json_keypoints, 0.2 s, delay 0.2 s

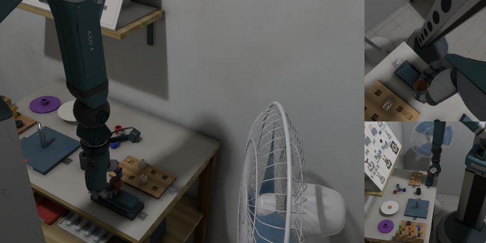R 113 -362 79, 24 -56 -80, -31 73 -61, 26, tips 16 25 124, 24 67 125, 6 66 124. Camera -525 -35 785, 62 -52 -59, -62 -79 4
{"arm": {"points": [84.3, -295.4, 174.4, 120.1, -379.2, 93.1, 105.5, -345.4, 64.9], "thumb": [16.0, 25.2, 124.3], "index": [23.6, 67.1, 124.9], "middle": [5.5, 66.0, 124.3]}}

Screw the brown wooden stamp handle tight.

{"arm": {"points": [84.2, -294.9, 173.1, 121.6, -381.9, 94.4, 104.1, -341.6, 60.8], "thumb": [15.9, 19.5, 124.5], "index": [23.9, 72.5, 125.1], "middle": [5.8, 71.3, 124.6]}}
